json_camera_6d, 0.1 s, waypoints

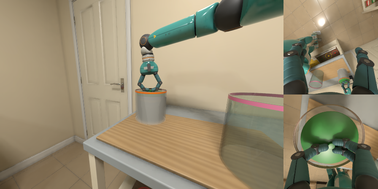R 46 -15 488, 9 98 17, 99 -8 -8, 8, tips 0 -14 130, 12 12 132, -12 11 132. L -380 -178 -50, 0 98 18, -51 -16 85, 126, tips 0 75 145, 12 -74 147, -12 -74 147. Base. Head -35 10. Camera 1086, 0 -98 -18
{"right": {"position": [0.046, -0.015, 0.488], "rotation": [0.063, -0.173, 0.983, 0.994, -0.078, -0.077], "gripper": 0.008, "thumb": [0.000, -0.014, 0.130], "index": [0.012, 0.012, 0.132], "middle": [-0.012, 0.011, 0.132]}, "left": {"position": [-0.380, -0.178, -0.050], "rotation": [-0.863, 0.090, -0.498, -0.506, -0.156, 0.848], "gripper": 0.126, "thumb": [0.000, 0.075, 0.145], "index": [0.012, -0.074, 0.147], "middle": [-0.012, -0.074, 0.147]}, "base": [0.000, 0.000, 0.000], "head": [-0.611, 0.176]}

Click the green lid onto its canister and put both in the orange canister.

{"right": {"position": [0.046, -0.016, 0.487], "rotation": [0.063, -0.166, 0.984, 0.995, -0.064, -0.075], "gripper": 0.000, "thumb": [0.000, 0.003, 0.118], "index": [0.012, -0.004, 0.120], "middle": [-0.012, -0.004, 0.121]}, "left": {"position": [-0.380, -0.178, -0.051], "rotation": [-0.863, 0.090, -0.498, -0.506, -0.157, 0.848], "gripper": 0.126, "thumb": [0.000, 0.075, 0.145], "index": [0.012, -0.074, 0.147], "middle": [-0.012, -0.074, 0.147]}, "base": [0.000, 0.000, 0.000], "head": [-0.600, 0.176]}
